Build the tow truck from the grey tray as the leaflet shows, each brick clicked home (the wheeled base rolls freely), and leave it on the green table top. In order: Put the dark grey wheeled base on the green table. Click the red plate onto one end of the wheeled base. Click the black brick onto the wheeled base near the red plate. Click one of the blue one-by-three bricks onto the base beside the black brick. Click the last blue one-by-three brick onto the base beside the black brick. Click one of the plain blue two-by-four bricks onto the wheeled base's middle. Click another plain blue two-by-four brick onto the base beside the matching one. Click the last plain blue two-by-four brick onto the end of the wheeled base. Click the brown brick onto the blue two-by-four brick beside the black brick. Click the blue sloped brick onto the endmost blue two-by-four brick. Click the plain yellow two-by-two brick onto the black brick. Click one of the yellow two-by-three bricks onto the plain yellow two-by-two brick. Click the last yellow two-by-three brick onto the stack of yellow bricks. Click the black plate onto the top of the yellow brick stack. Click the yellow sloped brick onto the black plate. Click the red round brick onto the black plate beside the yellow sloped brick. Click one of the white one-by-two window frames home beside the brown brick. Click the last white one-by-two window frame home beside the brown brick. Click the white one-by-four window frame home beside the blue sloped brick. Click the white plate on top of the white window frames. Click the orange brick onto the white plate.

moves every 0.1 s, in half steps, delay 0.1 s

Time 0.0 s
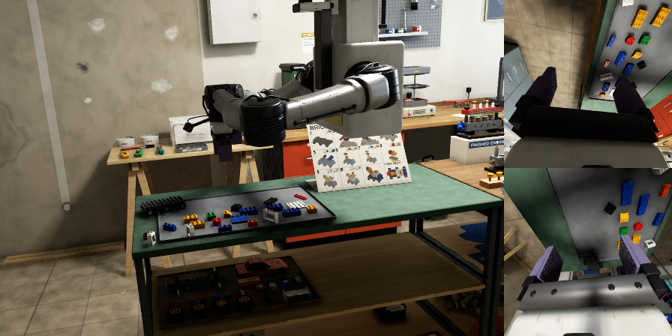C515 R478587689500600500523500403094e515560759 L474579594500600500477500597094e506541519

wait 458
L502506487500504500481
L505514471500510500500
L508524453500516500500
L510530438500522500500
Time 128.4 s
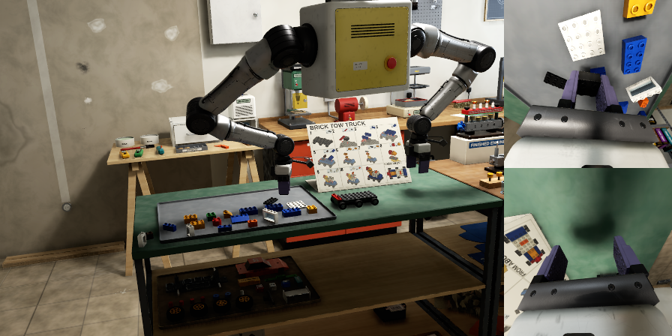C515 R659628700500600500522500403077e712520703 L526634669500600500486500401031e454554644

L610498503500480500500
L610500503500478500500
L610500503500478500500
L610500503500480500500
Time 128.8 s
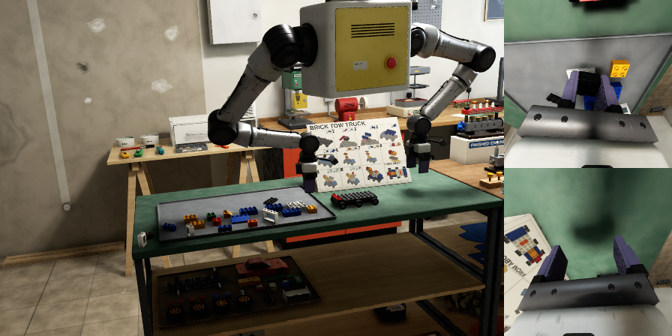C515 R659629700500600500522500403077e712520703 L550634670500600500501500400031e470566653

L608500503500480500500
L606500504500480500500
L595502503500480500500e588532514
L578510502502484499500e572524508
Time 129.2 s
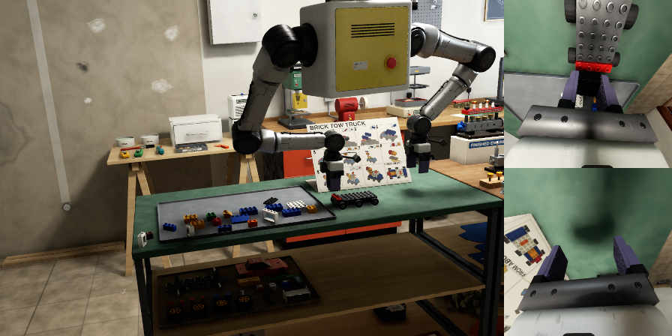C515 R659628700500600500522500403077e712520703 L573634671500600499516499401031e491576656

L551518501502490499500
L525520498
L506514500
L501506502
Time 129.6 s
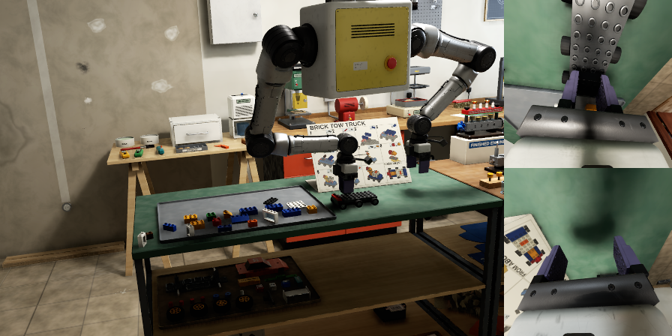C515 R659628700500600500522500403077e712520703 L582637671500600500523500403031e502580657

hold
hold
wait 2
L500506500
L502512499
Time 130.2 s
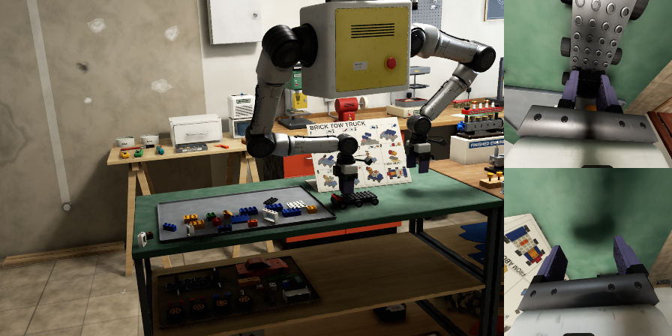C515 R659628700500600500522500403077e712520703 L582638671500600500522500403031e503580657

L502512499
L502508499
L500506500
L500504500
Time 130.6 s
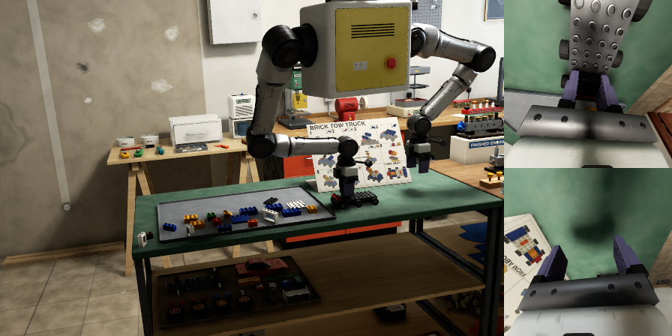C515 R659628700500600500522500403077e712520703 L583640671500600500522500403031e503581657

L498506501
L497508499
L497510499498498501500
L497514497
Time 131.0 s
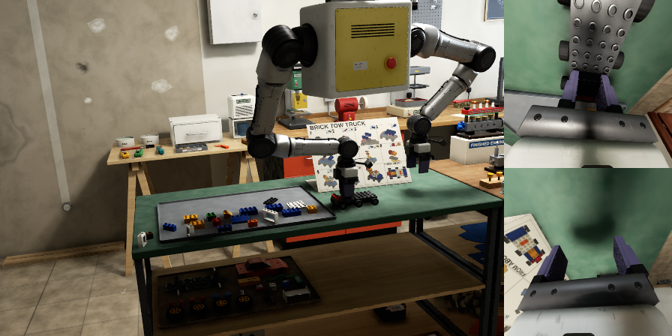C515 R659628700500600500522500403077e712520703 L582641671500600500522500403031e503581656

L497516497
L495514497
L495514497
hold
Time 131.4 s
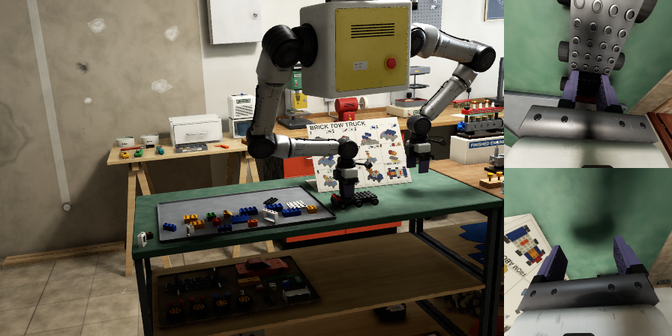C515 R659628700500600500522500403077e712520703 L582642671500600500523500403031e503581656

L497510499
L499506498
L500502500500500500500
L502500499
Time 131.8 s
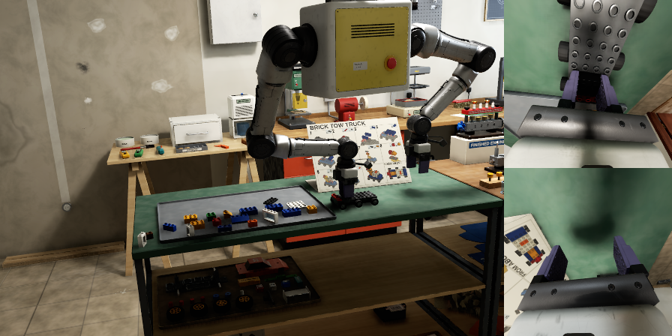C515 R659629700500600500522500403077e712520703 L582642671500600500523500403031e503581656

hold
hold
hold
L500500500500500500510
